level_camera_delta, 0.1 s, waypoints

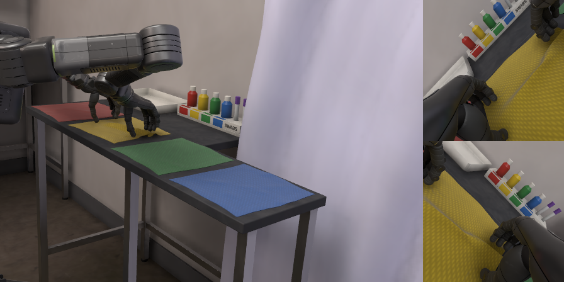R -196 425 1521, 13 98 11, 59 -17 79, 48, tips 14 17 124, 21 80 125, 4 80 125, -12 81 121, -27 83 109. L -330 424 1655, 12 99 11, -87 16 -47, 50, tips 15 -15 125, 21 -80 125, 4 -80 125, -12 -81 121, -28 -83 109. Base. Camera 445, 2 28 96, 100 -7 0

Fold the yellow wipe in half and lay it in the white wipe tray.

R490503491500500500508t502492501i500501500m500499500r500500500l500500500 L497502498499500501501t501501499i500500500m500500500r500500500l500500500 B500500500
